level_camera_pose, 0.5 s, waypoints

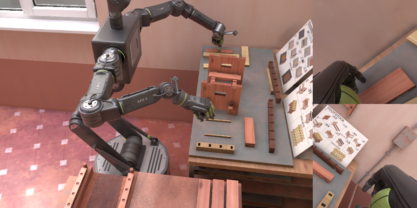R 171 931 987, 34 94 -4, 93 -34 -11, 17, tips 15 25 125, 15 69 126, 7 44 75, -10 40 66, -22 39 59. L 374 1150 1891, 0 100 0, -17 0 -99, 37, tips 15 -11 125, 15 -82 125, 6 -43 74, -10 -40 66, -21 -39 59. Base. Camera 1972, -3 65 76, 100 4 0
R543733497534594496593466489017t500500500i500500500m500500500r500500500l500500500 L593788723500600500483500401037t500500500i500500500m500500500r500500500l500500500 B500500500

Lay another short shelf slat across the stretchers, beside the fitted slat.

Ri499500500 L594788726500600500483499401038t500501500m500500499r500500499
